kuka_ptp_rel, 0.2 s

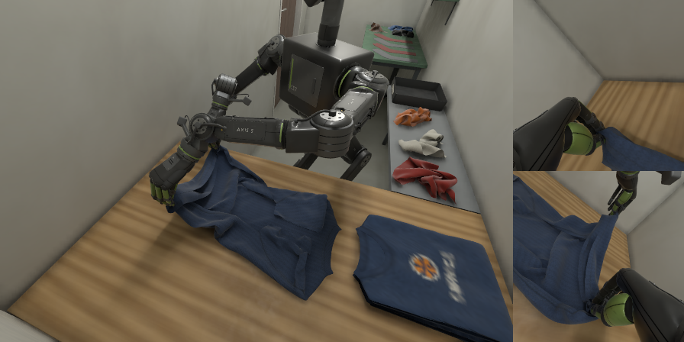R joints 41 29 -42 126 36 -96 34, 432 -82 101, 0 0 -100, 90 43 0, 0, tips 14 41 124, 17 55 125, 4 52 125, -12 48 122, -28 50 109. L joints 95 25 -99 74 55 -59 64, 682 125 160, 16 2 -99, -99 -4 -16, 0, tips 13 -41 125, 21 -50 126, 4 -52 126, -13 -47 121, -27 -49 109. Torso joints 362. Base. Camera 734 622 675, -42 -60 -69, -83 56 2

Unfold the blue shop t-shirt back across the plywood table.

R: PTP_REL {A1 -0.89, A2 1.08, A3 0.47, A4 0.66, A5 0.22, A6 0.61, A7 -0.26}
L: PTP_REL {A1 -1.23, A2 -1.74, A3 -0.11, A4 -2.06, A5 -1.48, A6 1.36, A7 0.56}
L: GRIP(0.5)
